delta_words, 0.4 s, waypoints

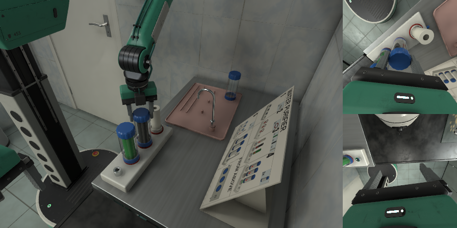R -289 364 172, 0 100 0, -38 0 -93, 110. L -107 453 551, -1 100 0, 97 1 25, 58. Base. Camera 1429, 0 63 78, 100 1 0

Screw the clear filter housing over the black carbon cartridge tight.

R right 1 down 1 near 1 tipaway 0 L right 2 up 1 near 2 ccw 7 open 12 B500500500
